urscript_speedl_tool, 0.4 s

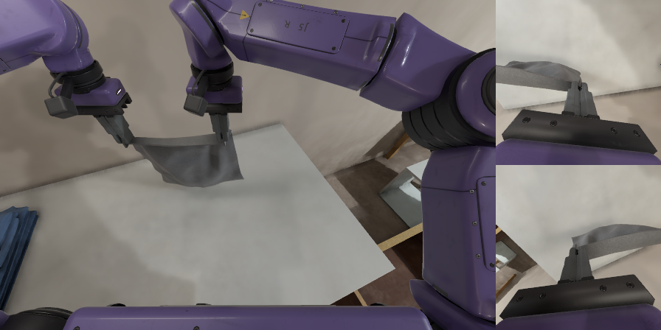R -58 284 316, 0 100 0, -100 0 0, 4. L -284 289 314, 0 100 -1, -100 0 0, 5. Base. Head 0 52. Camera 1426, 0 78 62, 100 0 0

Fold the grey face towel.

speedl(in_tool([0.000, 0.000, 0.000, 0.00, 0.00, 0.00]), a=5) # right
rq_move(253) # right
speedl(in_tool([0.000, 0.000, 0.000, 0.00, 0.00, 0.00]), a=5) # left
rq_move(236) # left
set_base([0.000, 0.000, 0.000])
set_head([0.00, 0.00])
